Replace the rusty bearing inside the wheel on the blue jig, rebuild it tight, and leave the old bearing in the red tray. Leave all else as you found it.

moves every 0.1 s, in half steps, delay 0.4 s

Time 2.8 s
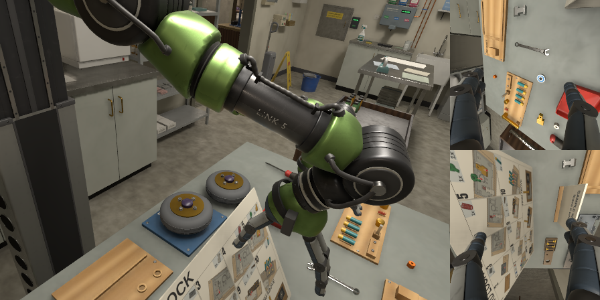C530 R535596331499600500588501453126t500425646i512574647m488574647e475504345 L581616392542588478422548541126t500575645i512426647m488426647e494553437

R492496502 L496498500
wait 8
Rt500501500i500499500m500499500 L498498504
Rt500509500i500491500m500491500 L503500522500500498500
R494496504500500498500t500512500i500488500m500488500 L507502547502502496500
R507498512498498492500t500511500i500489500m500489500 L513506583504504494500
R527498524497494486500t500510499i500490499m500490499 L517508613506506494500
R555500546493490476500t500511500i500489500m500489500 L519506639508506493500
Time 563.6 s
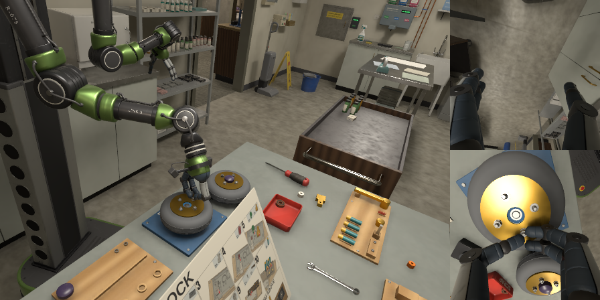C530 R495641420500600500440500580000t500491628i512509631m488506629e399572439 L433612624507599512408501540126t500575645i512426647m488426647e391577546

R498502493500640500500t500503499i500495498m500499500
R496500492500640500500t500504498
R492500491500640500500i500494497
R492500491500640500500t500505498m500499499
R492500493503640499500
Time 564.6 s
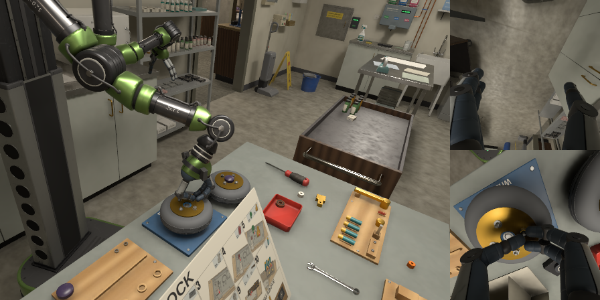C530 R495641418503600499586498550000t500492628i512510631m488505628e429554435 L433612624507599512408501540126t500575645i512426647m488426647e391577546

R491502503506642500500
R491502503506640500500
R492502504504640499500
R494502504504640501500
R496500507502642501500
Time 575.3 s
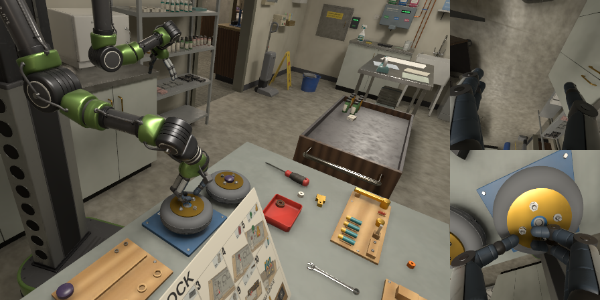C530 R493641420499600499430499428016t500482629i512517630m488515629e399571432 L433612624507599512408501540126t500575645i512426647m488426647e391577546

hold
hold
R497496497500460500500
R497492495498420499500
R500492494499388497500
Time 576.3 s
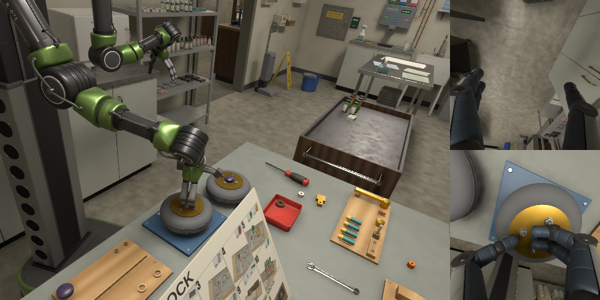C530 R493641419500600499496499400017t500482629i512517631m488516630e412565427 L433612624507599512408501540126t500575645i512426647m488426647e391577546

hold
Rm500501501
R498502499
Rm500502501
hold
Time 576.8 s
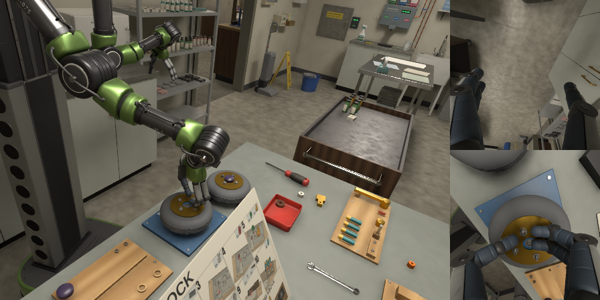C530 R493641418502600499562498422017t500482629i512517631m488516630e424556426 L433612624507599512408501540126t500575645i512426647m488426647e391577546

hold
Rt500504501i500495500m500496501
hold
Rt500505501i500495500
Rt500505500i500495500m500495500
Rt500506500i500495500m500495500
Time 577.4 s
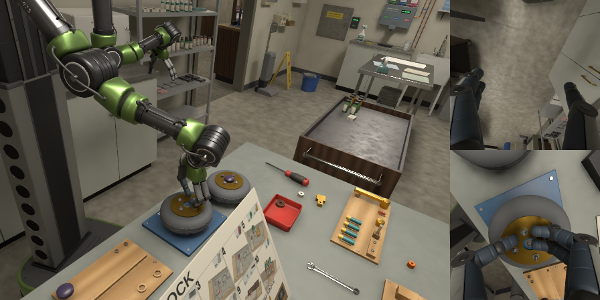C530 R493641418502600499564498423017t500482629i512517631m488516630e425555426 L433612624507599512408501540126t500575645i512426647m488426647e391577546

Rt500506500i500495500m500495500
Rt500506500i500495500m500495500
Ri500498500m500495500
R496504501500526500500t500502499m500500499
R496504501502568501500t500505496i500494496m500498498
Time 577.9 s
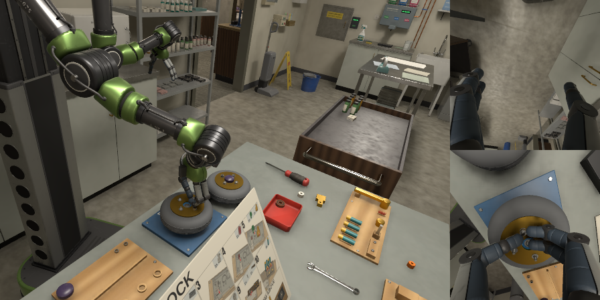C530 R493641418502600499564498423003t500490630i512509631m488511631e425555426 L433612624507599512408501540126t500575645i512426647m488426647e391577546

R495504503502608501500t500509493i500490494m500495496
R497504503502628501500t500512491i500488492m500493495
R496502505502636501500m500494497
R498502506502638501500t500511493i500487492
R499500504503616499500
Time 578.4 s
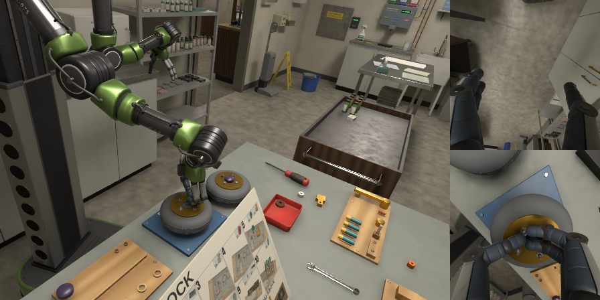C530 R493641418501600499547499411000t500492630i512510632m488507629e423557426 L433612624507599512408501540126t500575645i512426647m488426647e391577546

R499500502503572499500
hold
hold
hold
R501500496501504498500
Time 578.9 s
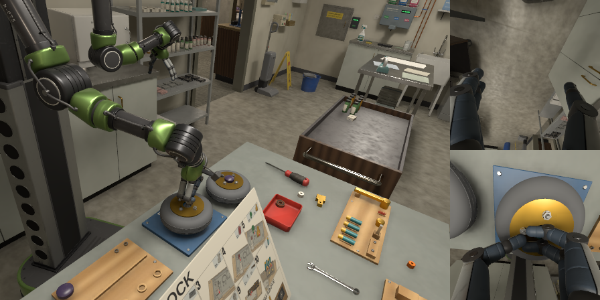C530 R492642420499600499459499409000t500493629i512510631m488502627e406568429 L432612624507599512408501540126t500575645i512426647m488426647e391577546

hold
hold
Rt500508495i500491495m500498499
Rt500503499i500497499m500499500
Rt500499500i500501500m500501500
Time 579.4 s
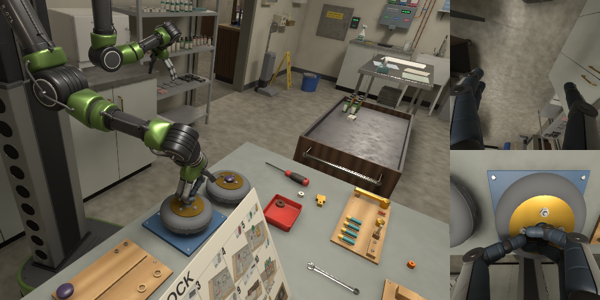C530 R492642420499600499452499412000t500493629i512509631m488502627e404569430 L433612624507599512408501540126t500575645i512426647m488426647e391577547

Rt500498500i500502500m500502500
Rt500496500i500504500m500504500
Rt500495500i500505500m500505500
Rt500490500i500507500m500511502
Rt500489501i500505500m500510503
Ri500503500m500508503
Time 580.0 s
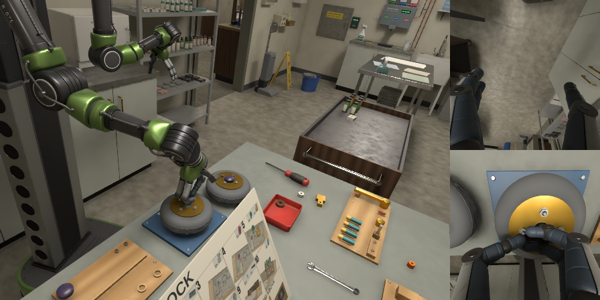C530 R492642419499600499452499412000t500492629i512510631m488503627e403569430 L433612624507599512408501540126t500575645i512426647m488426647e391577546

Rt500498501m500505502
R497496501t500501500
R497492501t500502500
R497488501500498500500m500501500
R498488499500492500500
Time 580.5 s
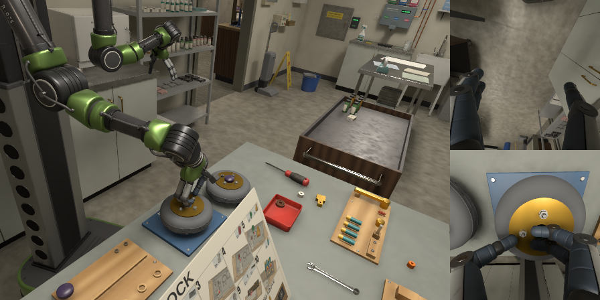C530 R493642419499600500451499413019t500480629i512517631m488515630e403569430 L433612623507599512408501540126t500575645i512426647m488426647e391577546

R498490499500484500500
R499496497500480500500
R498502499500478500500
R498508499
R498510499
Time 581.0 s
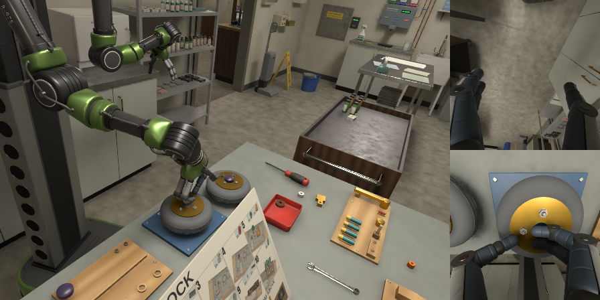C530 R493640419500600500453499412018t500482630i512517631m488517631e403569430 L433612624507599512408501540126t500575645i512426647m488426647e391577546

R496510499
hold
hold
hold
R499498502500538500500
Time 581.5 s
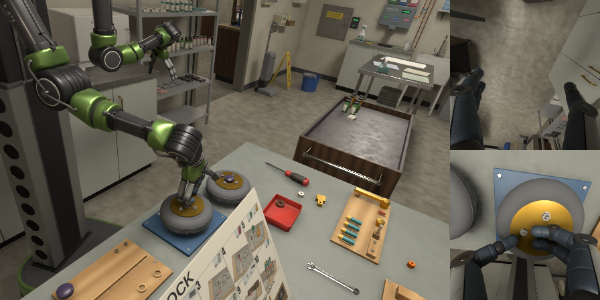C530 R493641419499600499463499407018t500482630i512517631m488517631e406568429 L433612624507599512408501540126t500575645i512426647m488426647e391577546

R501498504501572498500
R499498504503570499500
hold
R498498499501514498500
hold
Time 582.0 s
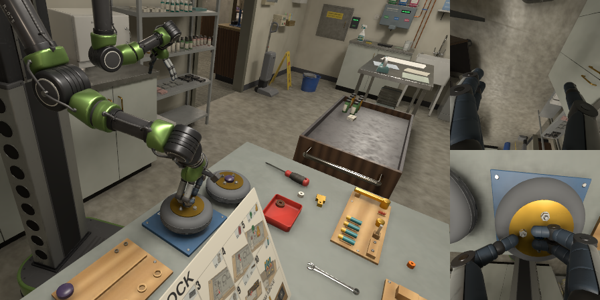C530 R493642419499600499454499411018t500482630i512517631m488517631e405568429 L433612624507599512408501540126t500575645i512426647m488426647e391577546

hold
hold
Rt500502500i500498500m500499500
R497498501t500505500i500495500m500495500
Rt500505500i500495500
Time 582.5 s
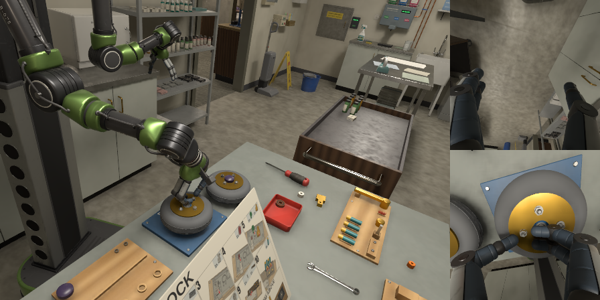C530 R493642420500600500433500426018t500482630i512517631m488517630e400571431 L433612624507599512408501540126t500575645i512426647m488426647e391577546

Rt500505500i500495500m500495500
Rt500505500i500495500m500495500
Rt500505500i500495500m500495500
Rt500505500i500495500m500495500
Rt500499500i500494500m500495500
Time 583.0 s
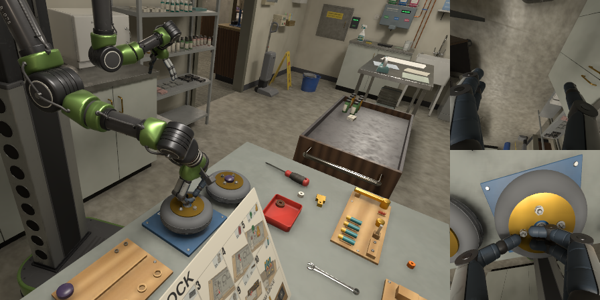C530 R493642420500600500433500425009t500486630i512513631m488513630e400571431 L433612624507599512408501540126t500575645i512426647m488426647e391577546

Rt500501499i500498499m500500499
Rt500504497i500496497m500499498
hold
R499500502500530500500t500506497i500495497m500498499
R499500502499574502500i500494496m500498499
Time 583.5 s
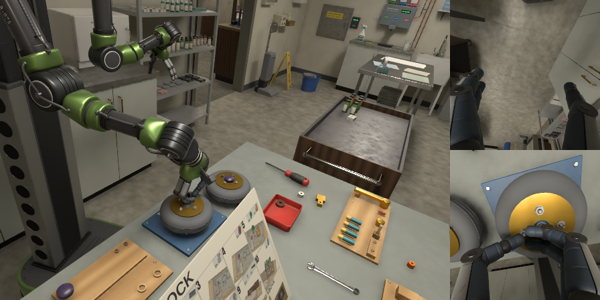C530 R493641420500600500433500425000t500490630i512509632m488506631e400571431 L433612624507599512408501540126t500575645i512426647m488426647e391577546

R501500503500608500500t500506497i500493496m500497499
R501500503500622500500
R502500501499600497500t500507496i500492495
R502500501499562496500
R501500498
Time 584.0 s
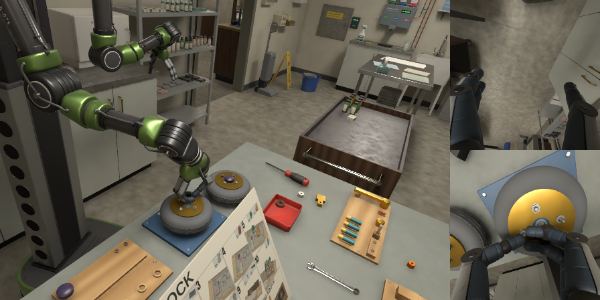C530 R493642420499600500418499443000t500491629i512509632m488505628e398572432 L433612624506599512408501540126t500575645i512426647m488426647e391577546

Rt500508495i500490495m500498500
R499500497500502500500
Rt500509494i500489494m500498499
hold
Rt500508495i500491495
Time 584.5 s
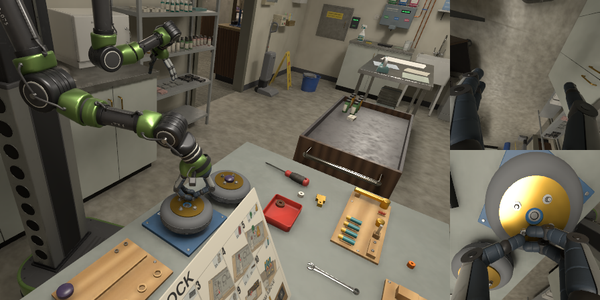C530 R494641421500600500400500494000t500492629i512510632m488503628e392574436 L433612624507599512408501540126t500575645i512426647m488426647e391577546

Rt500503499i500497499
R497500497t500499500i500501500m500501500
Rt500497500i500502500m500503501
Rt500496500i500504500m500504501
Rt500495500i500506500m500505500
Rt500493500i500510500m500511501
Ri500510500m500511502
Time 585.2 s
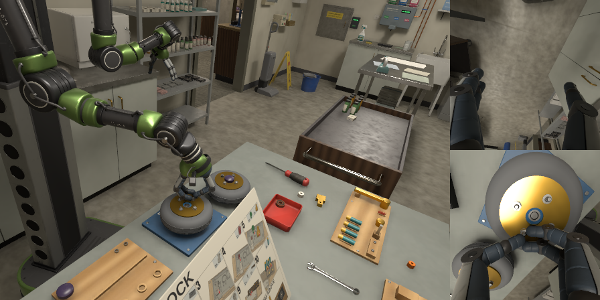C530 R494641421500600500400500494000t500492629i512510632m488502628e392574436 L433612624507599512408501540126t500575645i512426647m488426647e391577546

Ri500509500
R496500501i500508500
Ri500505501
R498498499i500503501
R498494499i500501501
